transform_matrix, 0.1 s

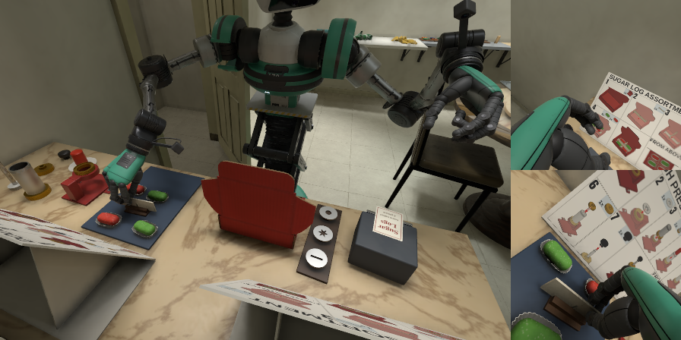R 666 -258 48, 12 -26 -96, 99 3 11, 0, tips 15 39 124, 24 52 126, 6 54 125, -9 40 59, -21 40 54. L 516 429 312, 61 -50 -61, -64 -77 -1, 34, tips 15 -22 124, 24 -71 126, 6 -71 125, -10 -40 66, -21 -39 60. Base. Camera 994 242 512, -75 -27 -61, -34 94 0
right matrix: -0.003 0.993 0.119 0.666 0.966 0.034 -0.257 -0.258 -0.259 0.114 -0.959 0.048; gripper: 0.000; thumb: 0.015 0.039 0.124; index: 0.024 0.052 0.126; middle: 0.006 0.054 0.125; ring: -0.009 0.040 0.059; little: -0.021 0.040 0.054
left matrix: 0.464 -0.640 0.613 0.516 -0.394 -0.769 -0.504 0.429 0.793 -0.008 -0.609 0.312; gripper: 0.034; thumb: 0.015 -0.022 0.124; index: 0.024 -0.071 0.126; middle: 0.006 -0.071 0.125; ring: -0.010 -0.040 0.066; little: -0.021 -0.039 0.060
base: 0.000 0.000 0.000

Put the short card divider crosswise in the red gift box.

right matrix: -0.003 0.993 0.119 0.667 0.966 0.034 -0.257 -0.258 -0.259 0.114 -0.959 0.056; thumb: 0.016 0.048 0.121; index: 0.023 0.047 0.124; middle: 0.006 0.050 0.124; ring: -0.010 0.040 0.058; little: -0.021 0.041 0.053
left gripper: 0.035; ring: -0.010 -0.040 0.065; little: -0.021 -0.039 0.059
